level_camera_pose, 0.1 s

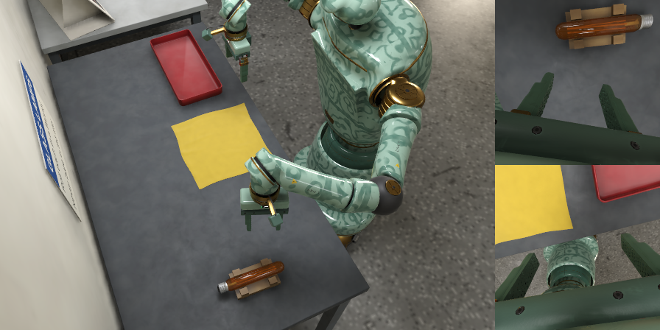R -31 981 1053, 0 100 0, -39 0 92, 110. L 44 1003 506, 1 99 -15, -100 1 -3, 62. Base. Camera 1149, 0 82 57, 100 0 0
R492745513500600500461500592110 L511751377501599485400501497062 B500500500

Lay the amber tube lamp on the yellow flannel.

L509752371496598483403500526062
